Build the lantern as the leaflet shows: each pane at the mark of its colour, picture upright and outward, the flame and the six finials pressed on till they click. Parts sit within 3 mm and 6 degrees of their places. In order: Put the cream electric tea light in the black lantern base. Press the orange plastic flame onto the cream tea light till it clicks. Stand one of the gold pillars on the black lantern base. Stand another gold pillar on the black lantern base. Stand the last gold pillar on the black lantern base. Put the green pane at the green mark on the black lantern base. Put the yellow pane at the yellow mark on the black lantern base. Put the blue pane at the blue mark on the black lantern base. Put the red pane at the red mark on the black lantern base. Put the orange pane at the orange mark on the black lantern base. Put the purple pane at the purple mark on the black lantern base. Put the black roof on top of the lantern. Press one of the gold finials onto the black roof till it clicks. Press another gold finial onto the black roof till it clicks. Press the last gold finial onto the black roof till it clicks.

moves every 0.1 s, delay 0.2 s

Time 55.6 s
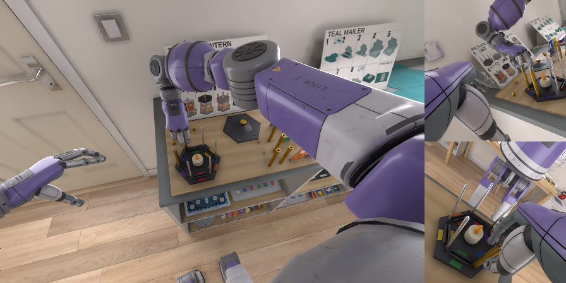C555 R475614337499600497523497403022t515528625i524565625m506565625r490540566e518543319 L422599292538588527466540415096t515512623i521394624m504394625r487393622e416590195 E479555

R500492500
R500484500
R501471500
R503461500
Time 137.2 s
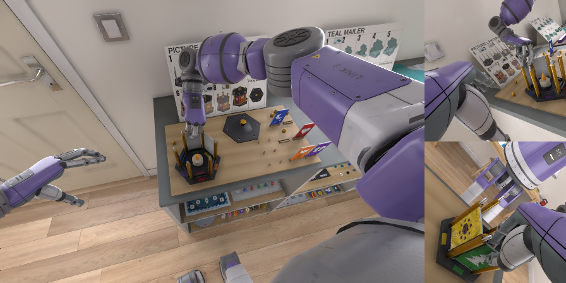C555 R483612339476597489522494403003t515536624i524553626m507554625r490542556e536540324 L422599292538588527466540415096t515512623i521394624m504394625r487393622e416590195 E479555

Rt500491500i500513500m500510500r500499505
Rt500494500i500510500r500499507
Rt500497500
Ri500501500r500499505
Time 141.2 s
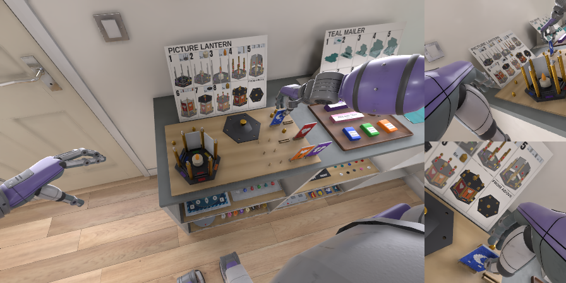C555 R568615371507599510477492597023t515528624i524566626m506565625r490540566e609529292 L422599292538588527466540415096t515512623i521394624m504394625r487393622e416590195 E479555

R500500500
Rt500503500i500495500m500497500
Rt500506500i500493500m500495500
Ri500493500m500495500
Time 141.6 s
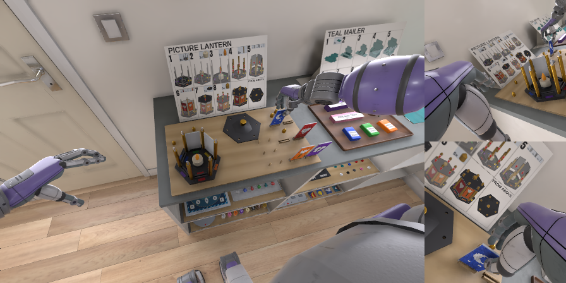C555 R568615371507599510477492597021t515528624i524565626m506565625r490540566e609529292 L422599292538588527466540415096t515512623i521394624m504394625r487393622e416590195 E479555

Rt500505500i500493499m500495500
Rt500505500i500493499m500495500
Rt500505500i500494500m500495500
Rt500505500i500495500m500495500
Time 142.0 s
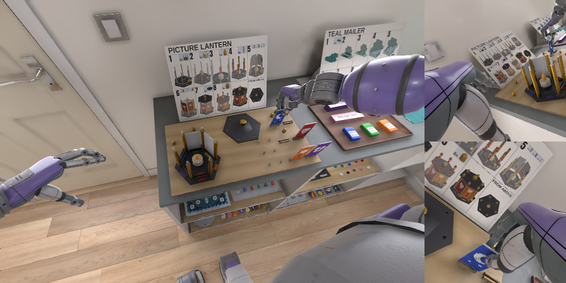C555 R568615371507599510477492597007t515535625i524555625m506558626r490540566e609529292 L422599292538588527466540415096t515512623i521394624m504394625r487393622e416590195 E479555

Rt500501500i500499500m500495500
Rt500504499i499497499m500499499
Rt501510497i498494498m500497498r500501499
Rt502516494i498492497m500495497r500500497
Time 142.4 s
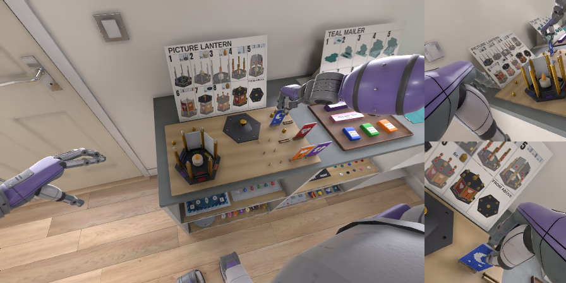C555 R568615371507599510477492597002t515536625i524553626m506554626r490540566e609529292 L422599292538588527466540415096t515512623i521394624m504394625r487393622e416590195 E479555

Rt502517493i498491496m500494496
Rt502517494i498490496m500493497r500500497
R500498500r500500497
R500488500
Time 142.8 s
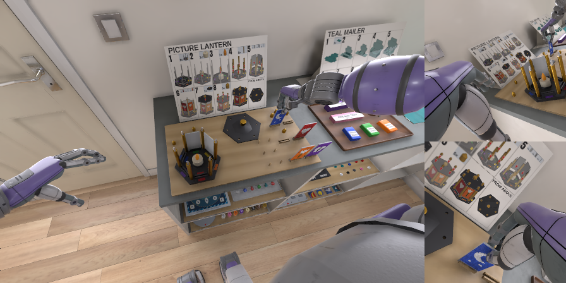C555 R568615371507599510477492597000t515539624i524553626m507553625r490540563e609529292 L422599292538588527466540415096t515512623i521394624m504394625r487393622e416590195 E479555

R499477500r500501497
R493471497500504500500
R486470494500509500500r500501497
R473476489499516500500
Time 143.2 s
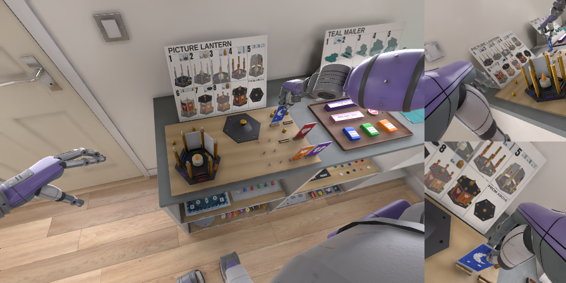C555 R568608371507599510478492597000t515538625i524552626m507554625r490541559e611528290 L422599292538588527466540415096t515512623i521394624m504394625r487393622e416590195 E479555

R461482485499523500500
R453484483500527500500r500501498
R452484481500528499500
R452484480500529499500
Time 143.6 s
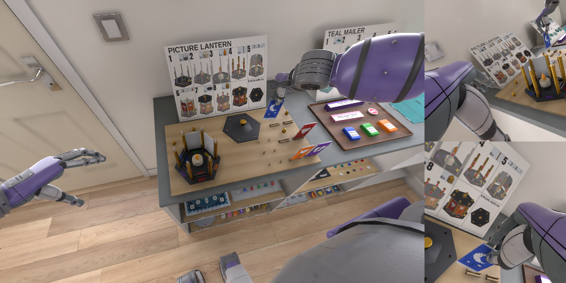C555 R552597365509599507511492599000t515538624i524552626m507554625r490542557e605526298 L422599292538588527466540415096t515512623i521394624m504394625r487393622e416590195 E479555

R452485481500529500500
R450485481500530500500
R449485480499530500500e433491536
R449485480499530499500e429482529
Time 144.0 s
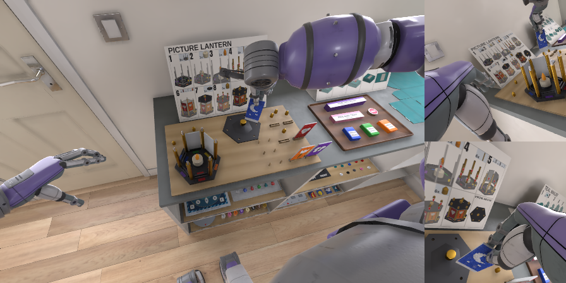C555 R531590356511599503552492585000t515538624i524552626m507554625r490542556e584524316 L422599292538588527466540415096t515512623i521394624m504394625r487393622e416590195 E479555

R450483480499530499500e427476521
R452484480499529499500e431475511
R452484480499529500500e432475503
R451483481500529500500e435475496
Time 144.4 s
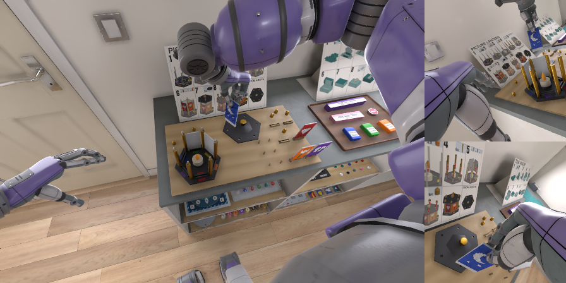C555 R512583348511599498581492558000t515538624i524552626m507554625r490542556e561518324 L422599292538589527466540415096t515512623i521394624m504394625r487393622e416590195 E479555

R450484480500530500500e436478490
R451483480500530500500e441485486
R453483481500529500500e447490483
R456488482499527501500e453501485
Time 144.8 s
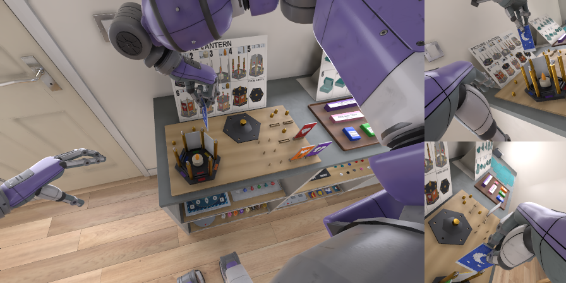C555 R488575338509599493599492512000t515538624i524552626m507554625r490542556e526506321 L422599292538588527466540415096t515512623i521394624m504394625r487393622e416590195 E479555

R459493483500525501500e460509486
R471508488500518500500t503517494m498493496r500501500e473518491
R484523494500510500500e485526498
R493535498e495533503
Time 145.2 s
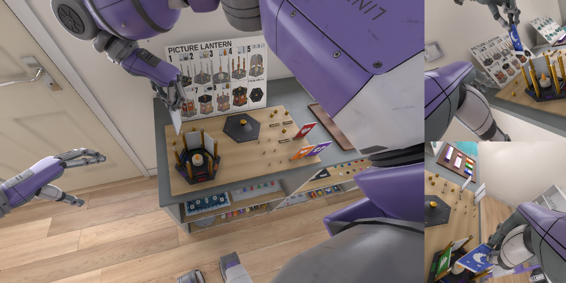C555 R471573331506599490597492476000t515538624i524552626m507554625r490543556e509510315 L422599292538588527466540415096t515512623i521394624m504394625r487393622e416590195 E479555

R498542499500501501500e500537504
R500543500e501538502
R500542500e500538499
R500536500e499531497
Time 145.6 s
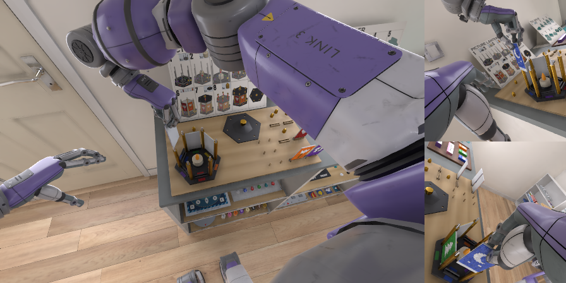C555 R469590330505599489596492472000t515538625i524552626m505553625r490543556e507526316 L422599292538588527466540415096t515512623i521394624m504394625r487393622e416590195 E479555

R500528500e498524496
R500520500e498516496
R501515500e499512497
R501508500e500507499
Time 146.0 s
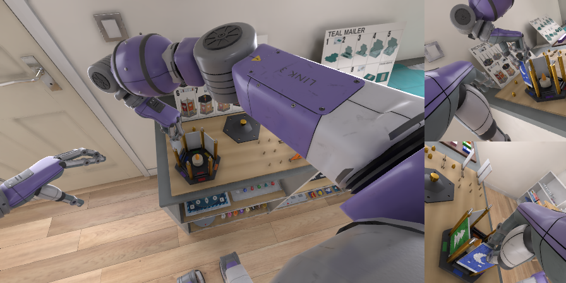C555 R469603330505599489596492472000t515538625i524552626m505553625r490543556e506536315 L422599292538588527466540415096t515512623i521394624m504394625r487393622e416590195 E479555

hold
R500500500
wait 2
R502501500500501500500
R504501499500502501500
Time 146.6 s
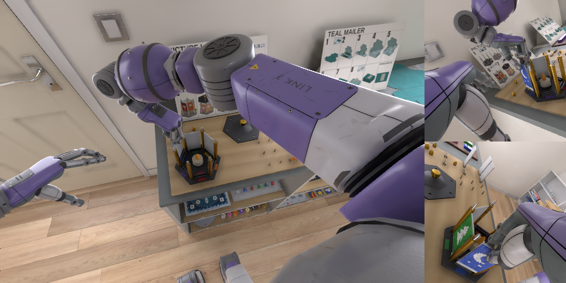C555 R469606330505599490596492472000t515538625i524552626m505553625r490543556e506539314 L422599292538588527466540415096t515512623i521394624m504394625r487393622e416590195 E479555

R506502499500503502500
R507503498501503502500
R505504498500502501500e507496505
R503504499e501495502
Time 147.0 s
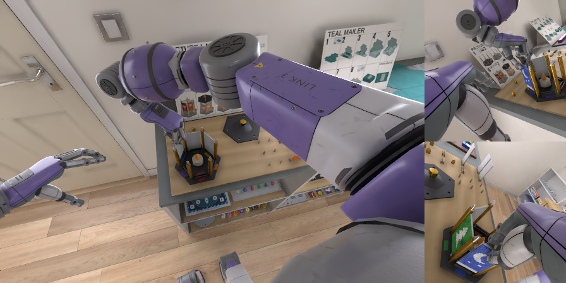C555 R471606330503599490595494469000t515538625i524552626m505553625r490543556e510539316 L422599292538588527466540415096t515512623i521394624m504394625r487393622e416590195 E479555

R501505500500501500500
R500506500
R500508500
R500506500
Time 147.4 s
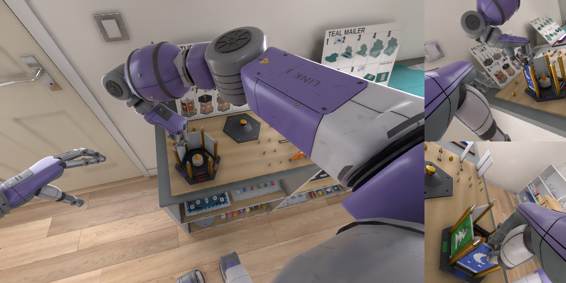C555 R472609329502599490594495467000t515538625i524552626m505553625r490543556e510538317 L422599292538588527466541415096t515512623i521394624m504394625r487393622e416590195 E479555

R500506500501500502500
R501505500501500503500
hold
R500501500m500494497
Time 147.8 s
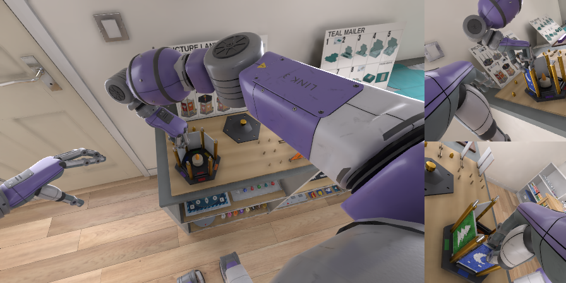C555 R472611329501600491594496467000t515538625i524552626m505553625r490543556e511539317 L422599292538588527466540415096t515512623i521394624m504394625r487393622e416590195 E479555

hold
hold
Rt502513495i498493497m500495498
Rt501504499i499498499m500498499
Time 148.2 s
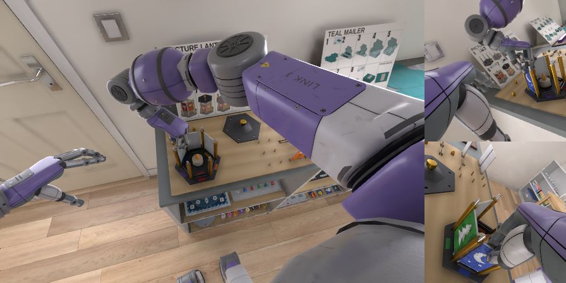C555 R472612329500600491594497467000t515538624i524552626m506554625r490543556e511539317 L422599292538588527466540415096t515512623i521394624m504394625r487393622e416590195 E479555

Rt500499500i500501500m500501500
Rt500499500i500501500
Rt500498500i500502500m500502500
Rt500498500i500503500m500503500
Rt500495500i500507500m500506500r500499502
Rt500492500i500511500m500509500r500499505
Rr500499505
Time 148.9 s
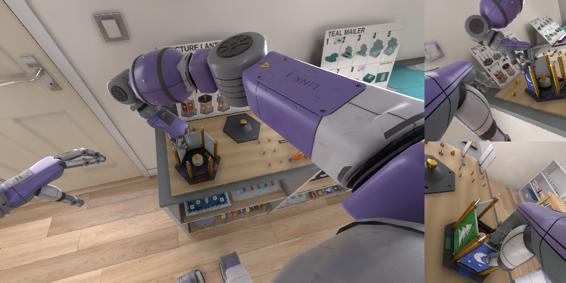C555 R473612329500600491594497467005t514535625i524555626m506556625r490543556e511540317 L422599292538588527466540415096t515512623i521394624m504394625r487393622e416590195 E479555

Rt501496500r500499505
Ri499502500m501502500r500499505
Rr500499504
R500499500r500499503
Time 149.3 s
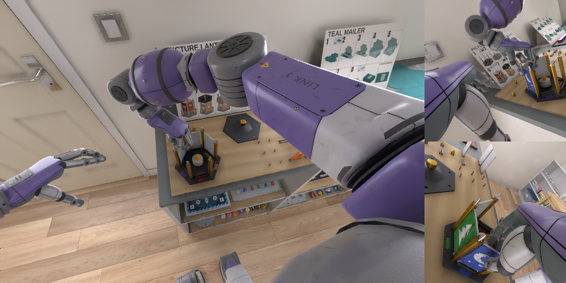C555 R472612329500600491594497467022t515528625i524565626m506565625r490542561e511540317 L422599292538588527466540415096t515512623i521394624m504394625r487393622e416590195 E479555

R500492500
R500483500
R500469501e504475506
R502458501500499500500e505462506
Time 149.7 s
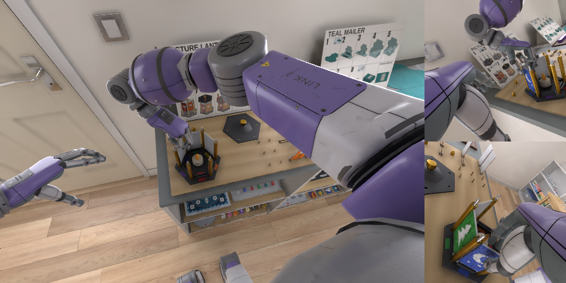C555 R473610329500600491594497467023t515528625i523566626m507565625r490540565e512539317 L422599292538588527466540415096t515512623i521394624m504394625r487393622e416590195 E479555

R510460502499495500500e511462506
R520469504499489500500
R534485507498482500500
R545497510498476499500e537480510
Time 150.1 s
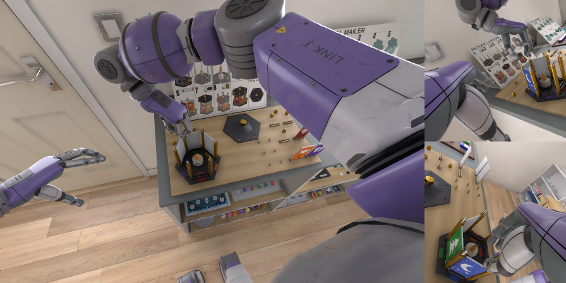C555 R474595330500600491596498471023t515528625i523566626m507565625r490540566e515525320 L422599292538588527466541415096t515512623i521394624m504394625r487393622e416590195 E479555

R551503511497474499500e538478507
R552504511497473499500e542481505
R552505511498472498500
R553506512498472498500
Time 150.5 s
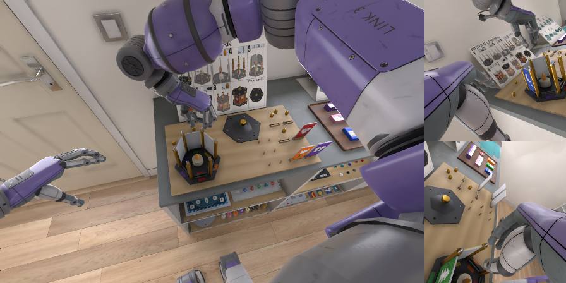C555 R495592334504599488600497508023t515528625i523566626m507565625r490540566e536514325 L421599292538588527466541415096t515512623i521394624m504394625r487393622e416590195 E479555

R552505512498472498500
R552505511498472498500
R552505510499472498500
R552506510499472498500e562505484
